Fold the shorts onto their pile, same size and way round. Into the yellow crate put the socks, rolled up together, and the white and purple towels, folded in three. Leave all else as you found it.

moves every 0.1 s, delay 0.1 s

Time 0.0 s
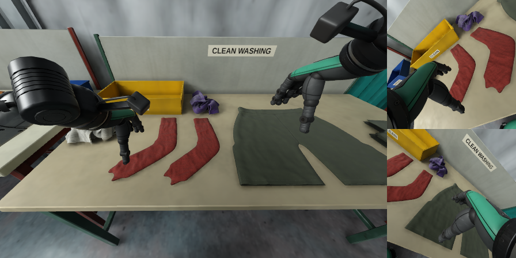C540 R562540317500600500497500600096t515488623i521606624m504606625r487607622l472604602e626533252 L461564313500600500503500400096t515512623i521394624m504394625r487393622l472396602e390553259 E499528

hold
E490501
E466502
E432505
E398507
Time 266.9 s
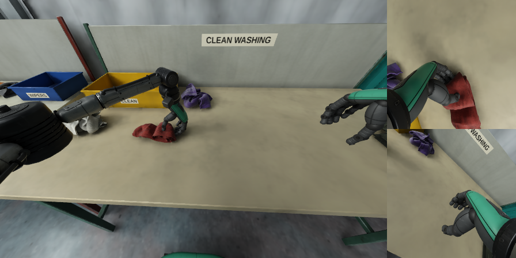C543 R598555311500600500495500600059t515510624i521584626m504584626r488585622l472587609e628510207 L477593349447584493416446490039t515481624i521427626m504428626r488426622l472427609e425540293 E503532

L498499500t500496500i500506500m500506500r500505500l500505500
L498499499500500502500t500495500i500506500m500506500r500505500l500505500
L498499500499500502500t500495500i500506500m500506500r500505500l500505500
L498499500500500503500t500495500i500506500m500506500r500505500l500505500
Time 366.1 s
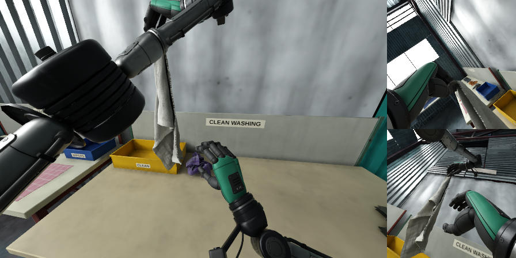C521 R508553329450513586495401512050t515514624i521579625m504580625r488580622l472582609e611580251 L473471370437569536560572465000t514461625i519447626m504450627r488453622l472451609e472502290 E509517

R480495503510511502500
R479496504510511502500
R479495504511511501500
R478496505511511501500
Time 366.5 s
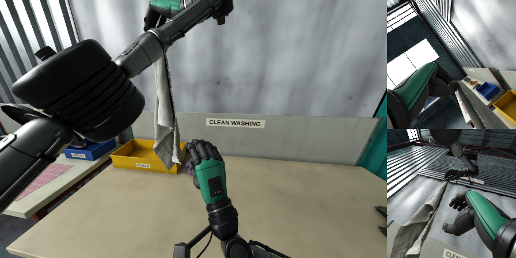C521 R501550331465498593499400498050t515514624i521579625m504580625r488580622l472582609e598588258 L473471370437569536560572465000t514461625i519447626m504450627r488453622l472451609e472502290 E509517

R478495506510511502500e463509517
R477495506510511502500e462506517
R476495506510511502500e461504515
R476495507510511502500e460501513
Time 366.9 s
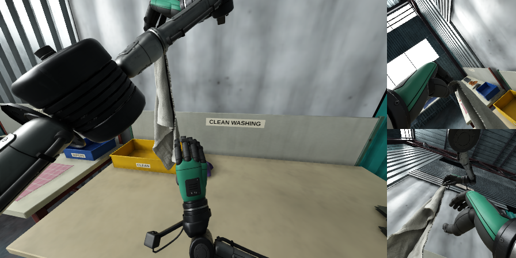C521 R492548333480484597500401483050t515514624i521579625m504580625r488580622l472582609e583592265 L473470370437569536560572465000t514461625i519447626m504450627r488453622l472451609e472502290 E509517

R476496508510511501500e459499513
R475496508511511501500e459497512
R475496509511511501500e458492513
R475495509510511502500e459485515
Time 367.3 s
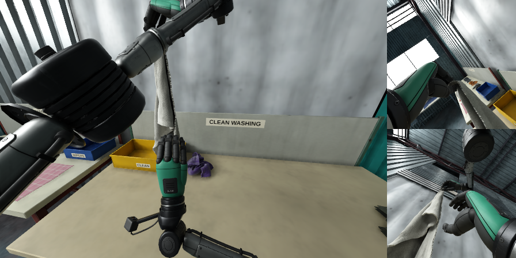C521 R483546337496469595498405469050t515514624i521579625m504580625r488580622l472582609e566592270 L472470370437569535560572465000t514461625i519447626m504450627r488453622l472451609e472502290 E509517

R477496509508510502500e462480515
R480497507507508501500e467481512
R485497506506506500500e474484508
R490498503504504500500e483489504
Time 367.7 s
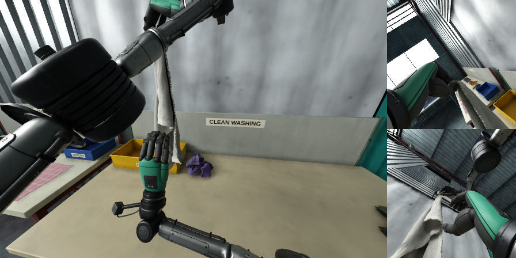C521 R474544340510456589495410457050t515514624i521579625m504580625r488580622l472582609e550585275 L473470370437569536560572465000t514461625i519447626m504450627r488453622l472451609e472502290 E509517

hold
hold
hold
hold
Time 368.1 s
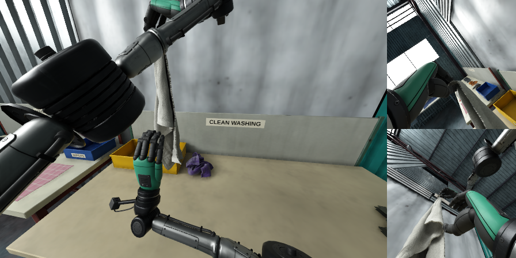C521 R472543341513453587494412454050t515514624i521579625m504580625r488580622l472582609e545582276 L472471370437569536560572465000t514461625i519447626m504450627r488453622l472451609e472502290 E509517

hold
R500498502
R500496504e499493505
R500494507e499489507
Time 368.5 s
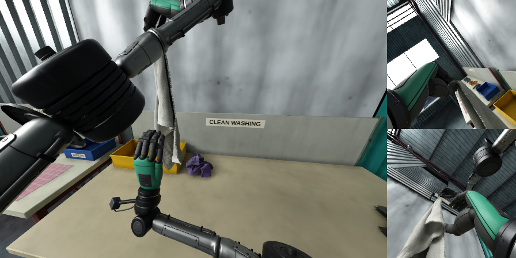C521 R472543341513453588494412454050t515514624i521579625m504580625r488580622l472582609e546582276 L472471370437569536560572465000t514461625i519447626m504450627r488453622l472451609e472502290 E509517

R500492508e498489507
R500491510e497491505
R500491511
R500491512
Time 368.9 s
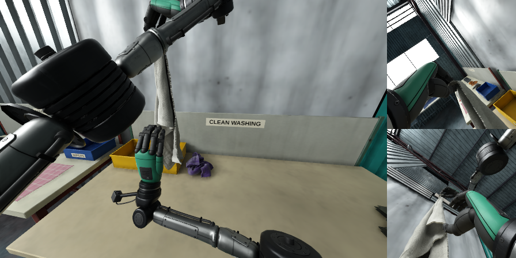C521 R472540345513453587494412454050t515514624i521579625m504580625r488580622l472582609e545578279 L473471370437569536560572465000t514461625i519447626m504450627r488453622l472451609e472502290 E509517

R501491513
R500491513e495491504
R500492513e496488505
R500493513e495486506
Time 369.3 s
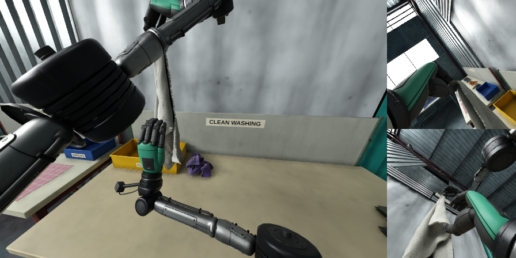C521 R472536350513453587494412454050t515514624i521579625m504580625r488580622l472582609e543575280 L473470370437569536560572465000t514461625i519447626m504450627r488453622l472451609e472502290 E509517

R501494515e494488504
R501494516e492490502
R502495517
R501494514
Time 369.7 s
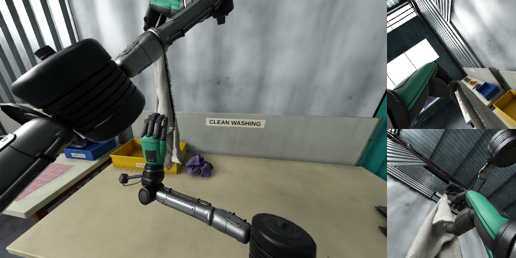C521 R472534357513453587494412454050t515514624i521579625m504580625r488580622l472582609e540570282 L473470370437569536560572465000t514461625i519447626m504450627r488453622l472451609e472502290 E509517

R500494510
R499491505
R499489502
R499487500
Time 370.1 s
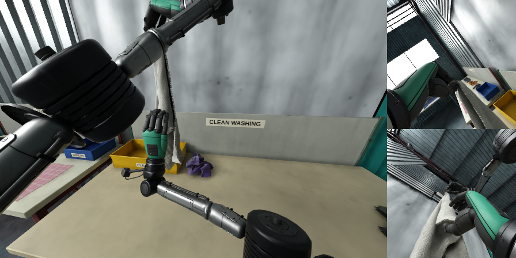C521 R472531360513453587494412454050t515514624i521579625m504580625r488580622l472582609e538567282 L472471370437569536560572465000t514461625i519447626m504450627r488453622l472451609e472502290 E509517

R499487499
R499488499
R499491499e502492503
R499495499
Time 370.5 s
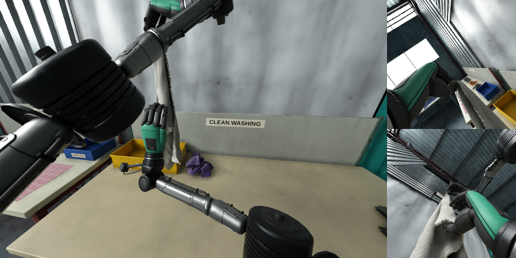C521 R472526361513453588494411454050t515514624i521579625m504580625r488580622l472582609e538566283 L472471370437569536560572465000t514461625i519447626m504450627r488453622l472451609e472502290 E509517

hold
hold
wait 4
Rt500501500m500499500r500499500l500499500
R500500500t500505500i500495500m500495500r500495500l500494500
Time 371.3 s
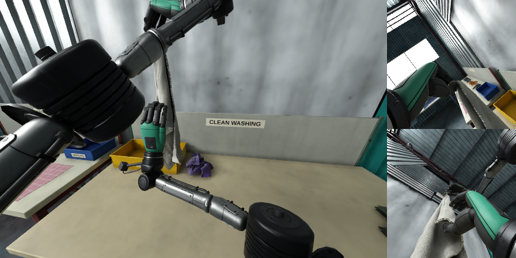C521 R472526360513453588494412454050t515514624i521579625m504580625r488580622l472582609e538564283 L472471370437569536560572465000t514461625i519447626m504450627r488453622l472451609e472502290 E509517

R500501500
R500502500t500505500i500495500m500495500r500495500l500494500
R500502501t500504500i500495500m500495500r500494500l500494500
R500502501t500504500i500495500m500495500r500494500l500494500
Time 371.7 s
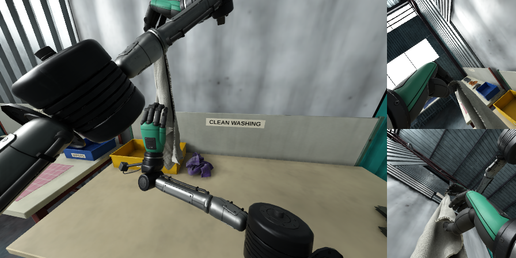C521 R472526360513453588494412454041t515519624i521575625m504575625r488575622l472576609e538564283 L472471370437569536560572465000t514461625i519447626m504450627r488453622l472451609e472502290 E509517

R500502500t500504500i500495500m500495500r500494500l500494500
R500502500t500504500i500495500m500495500r500494500l500495500
R501502500t500504500i500495500m500495500r500494500l500495500
R501502501t500504500i500495500m500495500r500494500l500495500
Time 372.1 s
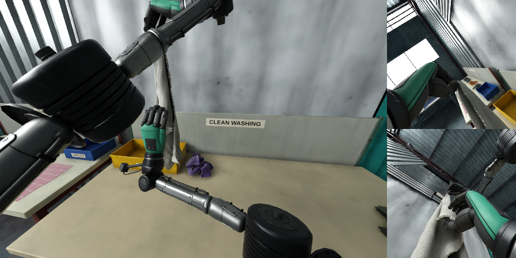C521 R472527361513453588494412454030t515523624i521568625m504569625r488567622l472568609e538565283 L473471370437569536560572465000t514461625i519447626m504450627r488453622l472451609e472502290 E509517

R501502501t500505500i500495500m500495500r500494500l501495500
R500502501t500505500i500495500m500495500r500494500l501495500
R500502500t500505500i500495500m500495500r500494499l500495500
R500502500t500505500i500495500m500495500r500494499l500495500
